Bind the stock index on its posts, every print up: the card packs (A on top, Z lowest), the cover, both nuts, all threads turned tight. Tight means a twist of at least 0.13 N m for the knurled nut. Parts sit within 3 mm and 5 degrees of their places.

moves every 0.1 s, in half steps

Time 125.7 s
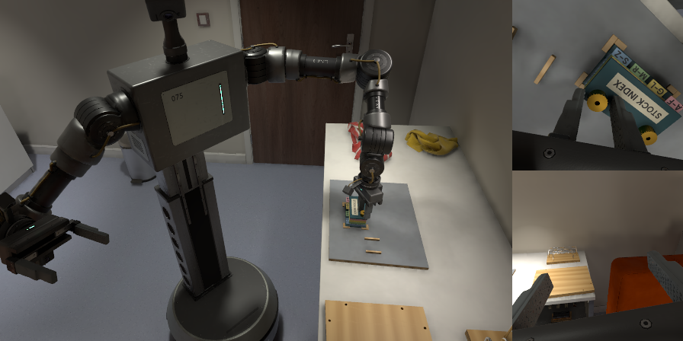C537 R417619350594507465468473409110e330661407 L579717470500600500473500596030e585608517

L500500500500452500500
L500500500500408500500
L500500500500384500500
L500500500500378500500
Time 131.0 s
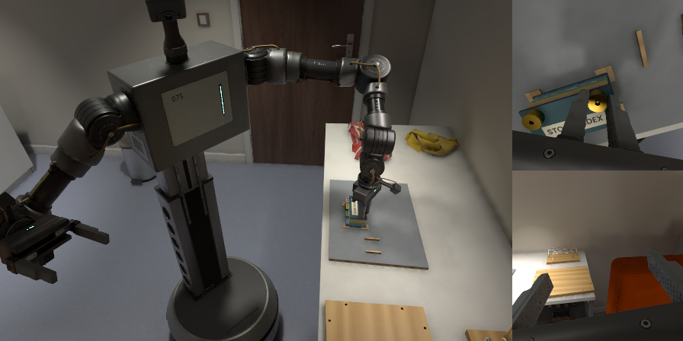C537 R417619350593507465468473409110e330661407 L579717469500600500427500432021e585613519

L501498502500612500500e499480490
L501498502500606500500
L501498502500580500500
L500500500500552500500
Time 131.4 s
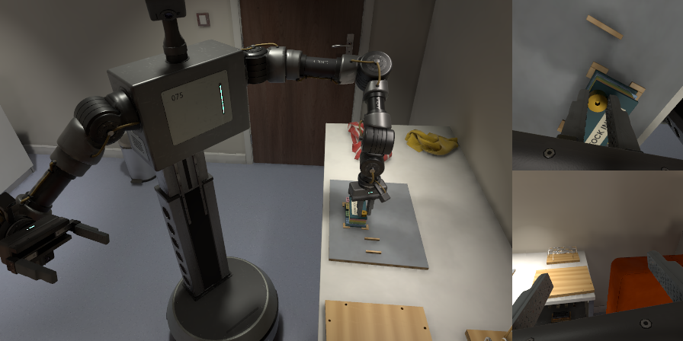C537 R417619350593507465468473409110e330661407 L579717469500600500400500495021e585610518

L500500500500536500500e501510502
L500500500500532500500
L500498500500532500500
L500498500500532500500
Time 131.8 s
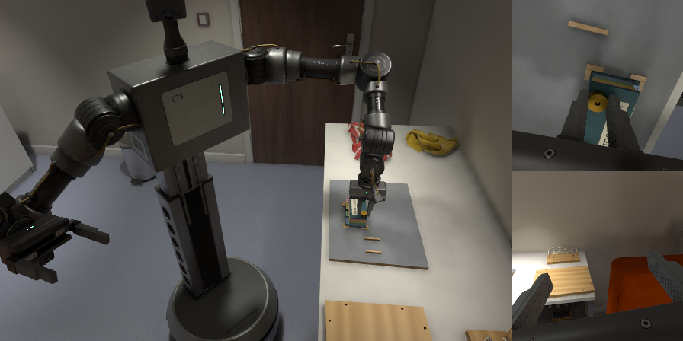C537 R417619350593507465468473409110e330661407 L579717469500600500402500520021e585610518

L498498501500532500500
L498498501500532500500
L500498500500532500500
L501498502501532502500
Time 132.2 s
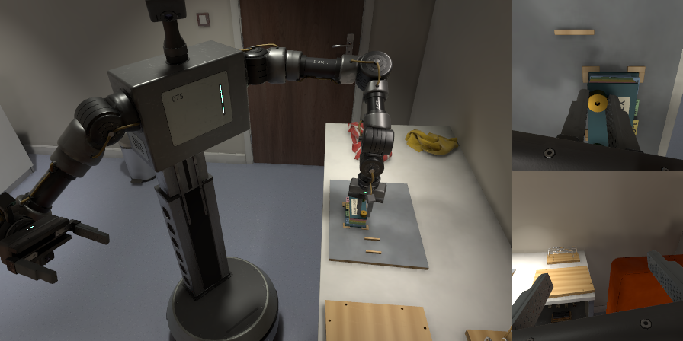C537 R417619350594507465468473409110e330661407 L578717469500600500409500541021e585610518

L501498502500532500500e501504502
L500500500500532500500
L500500500500532500500e501510502
L500500500500532500500
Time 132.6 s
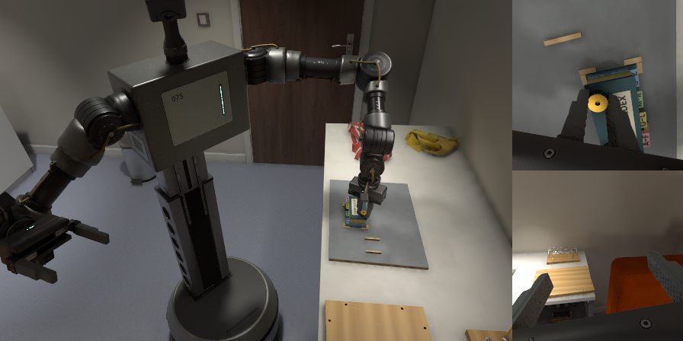C537 R417619350593507465468473409110e329661407 L578717469500600500420500561021e585610518

L501498502500532500500
L501498502500532500500
L500498500500532500500
L500498500500532500500
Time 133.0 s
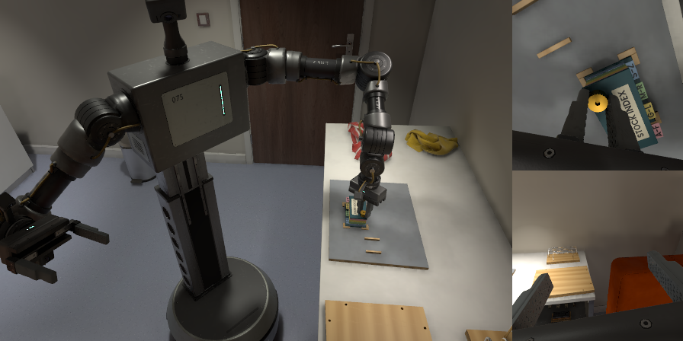C537 R417619350593507465468473409110e329661406 L579717469500600500436500576021e585610518

L500500500500524500500
L500500500500516500500
L500498500500512500500
L500498500500512500500
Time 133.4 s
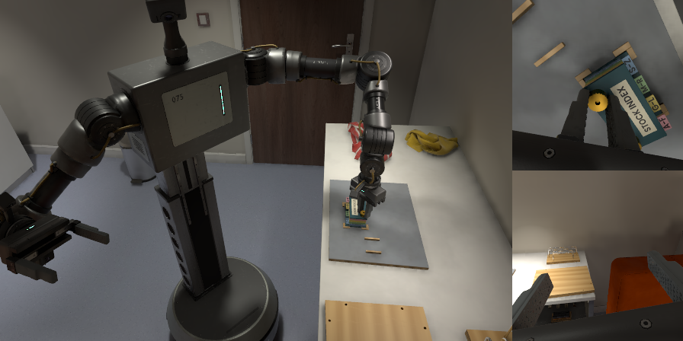C537 R417619350594507465468473409110e329661407 L579717469500600500446500584021e585610518

L500498500500512500500
L500500500500512500500
L498500501500518500500
L498498501500528500500
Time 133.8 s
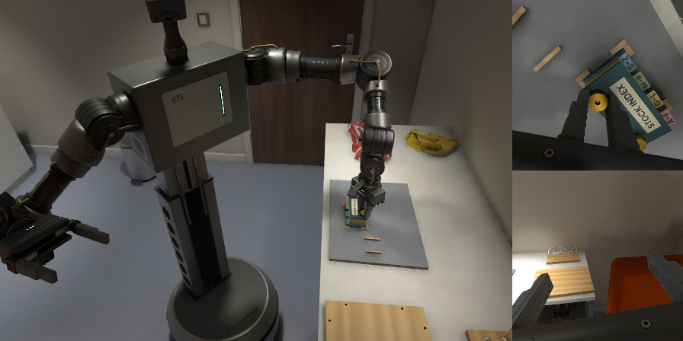C537 R417619350594507465468473409110e329661407 L579717469500600500455500589021e585609517

L500498500500532500500
L500498500500532500500
L500498500500524500500
L500498500500518500500
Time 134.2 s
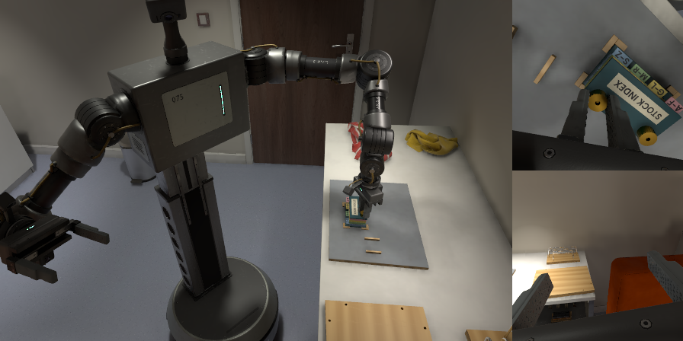C537 R417619350593507465468473409110e329661407 L578717469500600500473500596020e585608517

L500498500500514500500
L500498500500512500500
L500498500500512500500
L500500500500498500500
